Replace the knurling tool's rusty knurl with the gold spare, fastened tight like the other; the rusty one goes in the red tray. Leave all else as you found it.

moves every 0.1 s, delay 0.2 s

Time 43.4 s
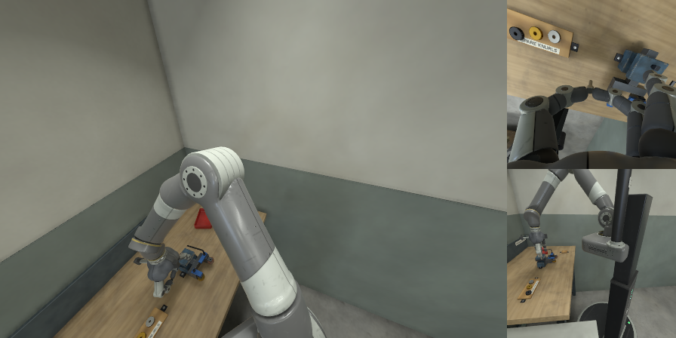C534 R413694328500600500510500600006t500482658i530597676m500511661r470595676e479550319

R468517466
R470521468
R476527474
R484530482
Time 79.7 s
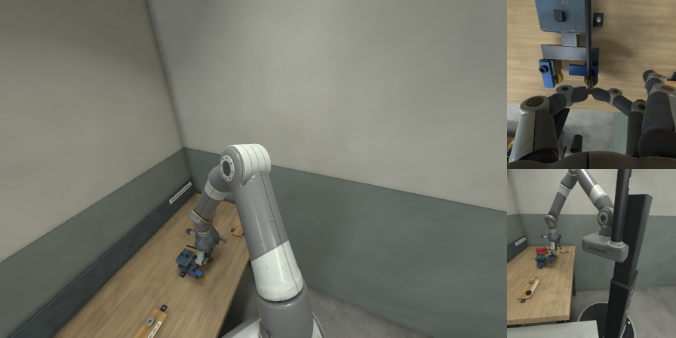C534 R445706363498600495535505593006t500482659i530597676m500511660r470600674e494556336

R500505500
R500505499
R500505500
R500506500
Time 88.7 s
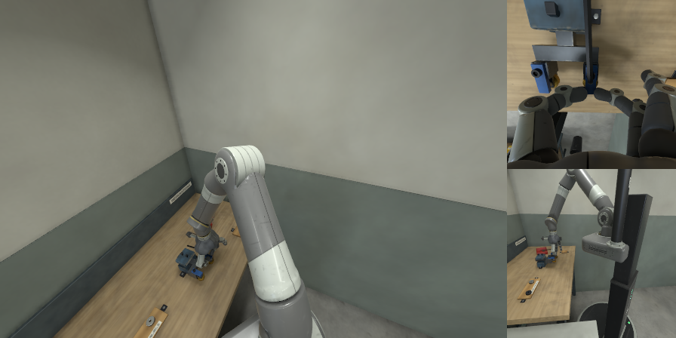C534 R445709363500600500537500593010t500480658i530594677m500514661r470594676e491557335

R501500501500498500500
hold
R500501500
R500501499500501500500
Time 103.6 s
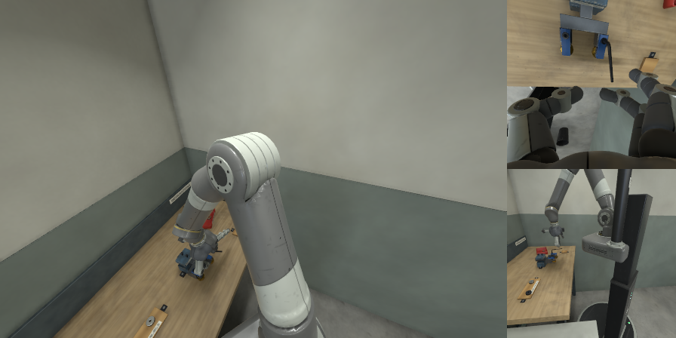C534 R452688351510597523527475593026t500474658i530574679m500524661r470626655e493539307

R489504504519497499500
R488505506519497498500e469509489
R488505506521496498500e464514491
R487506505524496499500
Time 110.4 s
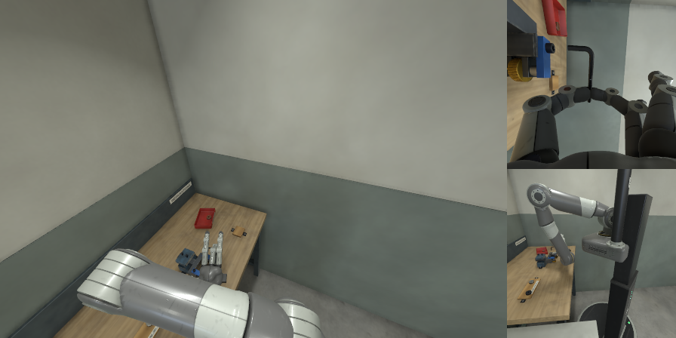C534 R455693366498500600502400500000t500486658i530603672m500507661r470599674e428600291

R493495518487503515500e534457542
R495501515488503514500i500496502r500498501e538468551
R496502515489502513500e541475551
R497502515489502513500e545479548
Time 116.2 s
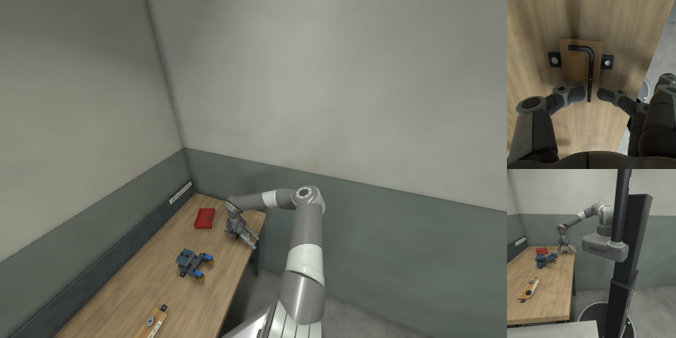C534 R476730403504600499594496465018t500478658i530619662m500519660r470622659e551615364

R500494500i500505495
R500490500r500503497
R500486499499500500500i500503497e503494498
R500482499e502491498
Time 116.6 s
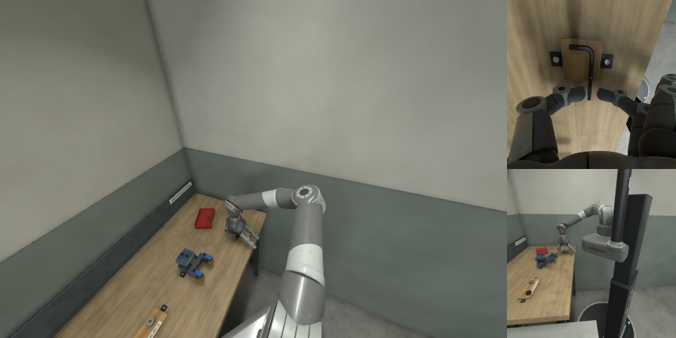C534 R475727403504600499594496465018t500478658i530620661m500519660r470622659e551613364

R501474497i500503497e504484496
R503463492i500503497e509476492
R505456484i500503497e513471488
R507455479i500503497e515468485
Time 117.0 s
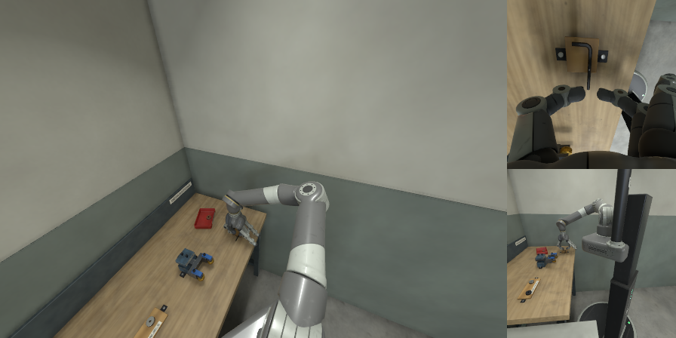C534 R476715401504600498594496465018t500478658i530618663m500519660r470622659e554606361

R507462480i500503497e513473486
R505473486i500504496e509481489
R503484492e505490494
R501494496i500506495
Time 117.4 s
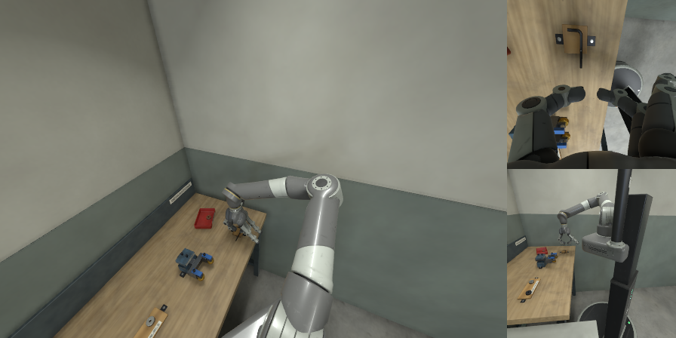C534 R479699393504600499594496465018t500478658i530615665m500519660r470622659e560594356

hold
hold
Ri500505496
Ri500505496
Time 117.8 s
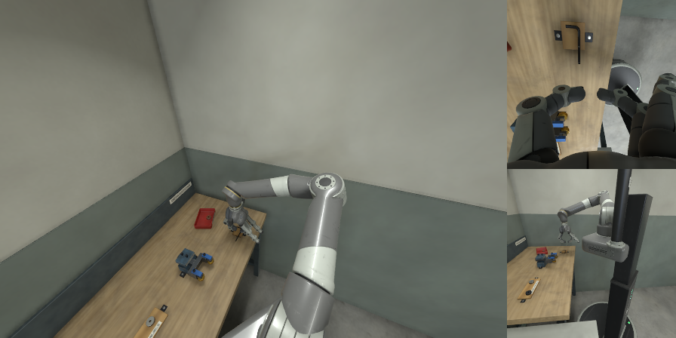C534 R479697392504600498594496465018t500478658i530618663m500519660r470622659e561593355

Ri500505496
Ri500505496
hold
hold
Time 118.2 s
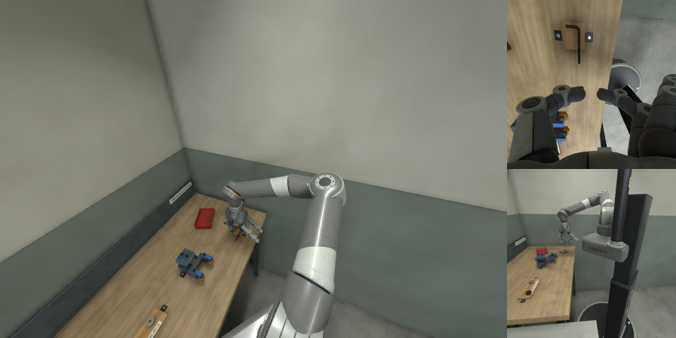C534 R479697392504600498594496465018t500478658i530622659m500519660r470622659e560593355

hold
Ri500502498
hold
hold
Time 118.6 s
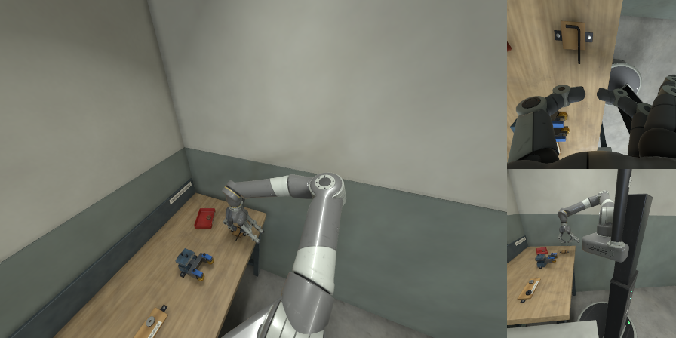C534 R479697392504600498594496465018t500478658i530623659m500519660r470622659e561594355

Ri500503497
hold
hold
hold
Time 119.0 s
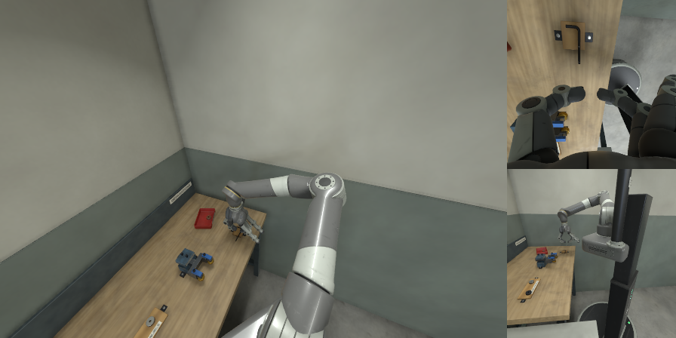C534 R479697392504600498594496465018t500478658i530623659m500519660r470622659e560594355

done
